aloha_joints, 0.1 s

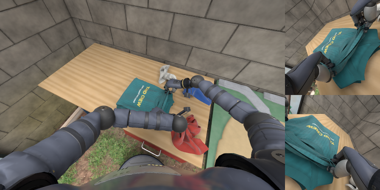R joints 35 46 -50 78 95 -43 -55, 570 -221 867, 11 17 -98, 53 82 20, 2, tips 18 33 125, 23 52 126, 4 48 126, -13 47 122, -28 49 109. L joints 50 -13 -100 82 18 -115 128, 385 -113 867, 10 6 -99, -82 -56 -12, 0, tips 15 -38 124, 21 -54 127, 7 -52 127, -13 -47 121, -27 -49 109. Torso joints 795. Base. Head -5 55. Camera 122 -5 1496, 57 -5 -82, -9 -100 0
[0.867, -0.221, -1.748, 1.429, 0.315, -2.003, 2.241, 0.00, 0.015, -0.038, 0.124, 0.021, -0.054, 0.127, 0.007, -0.052, 0.127, -0.013, -0.047, 0.121, -0.027, -0.049, 0.109, 0.618, 0.796, -0.871, 1.366, 1.656, -0.752, -0.953, 0.02, 0.018, 0.033, 0.125, 0.023, 0.052, 0.126, 0.004, 0.048, 0.126, -0.013, 0.047, 0.122, -0.028, 0.049, 0.109, 0.795, 0.000, 0.000, 0.000, -0.088, 0.960]

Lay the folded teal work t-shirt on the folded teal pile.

[0.851, -0.218, -1.735, 1.427, 0.298, -1.993, 2.223, 0.00, 0.019, -0.070, 0.108, 0.019, -0.031, 0.116, 0.004, -0.041, 0.121, -0.012, -0.047, 0.121, -0.027, -0.050, 0.109, 0.626, 0.799, -0.883, 1.365, 1.635, -0.757, -0.935, 0.00, 0.020, 0.068, 0.109, 0.018, 0.030, 0.116, 0.005, 0.039, 0.120, -0.013, 0.046, 0.122, -0.028, 0.049, 0.109, 0.795, 0.000, 0.000, 0.000, -0.085, 0.960]
